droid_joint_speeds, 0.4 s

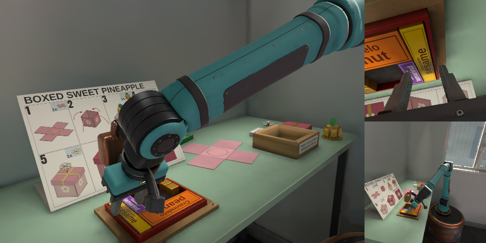R joints -73 14 98 -35 60 85, 387 692 50, 53 4 -85, -6 100 0, 44. Camera -58 865 335, 78 -57 -24, -60 -80 -5

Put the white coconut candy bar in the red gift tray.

[0.18, -0.34, 0.28, 0.04, -0.06, -0.23, 0.17]
